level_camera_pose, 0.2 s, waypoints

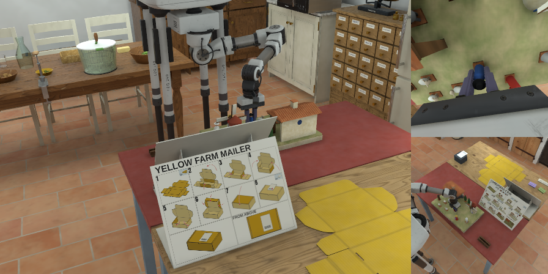R 158 778 1637, 0 100 0, -93 0 -38, 22. Base. Camera 847, -2 46 89, 100 5 0
R539695659500600500407500462022 B500500500

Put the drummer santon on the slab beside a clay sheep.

R540696659499600500407499463000
